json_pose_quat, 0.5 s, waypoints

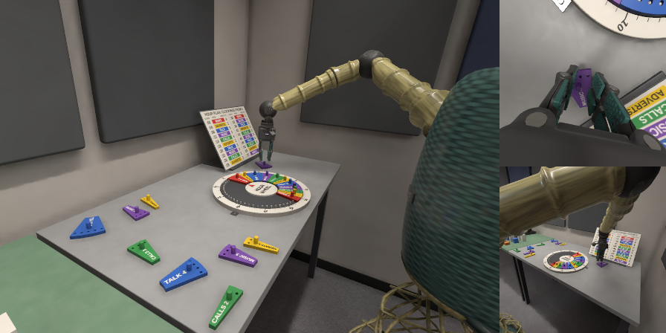R 742 -489 55, -1 1 -100, 91 42 0, 28. Camera 353 644 417, 36 -87 -33, -92 -40 5
{"arm": {"position": [0.742, -0.489, 0.055], "rotation": [0.005, -0.539, -0.843, -0.003], "gripper": 0.028}}

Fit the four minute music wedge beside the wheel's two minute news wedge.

{"arm": {"position": [0.745, -0.500, 0.033], "rotation": [0.004, -0.538, -0.843, -0.003]}}
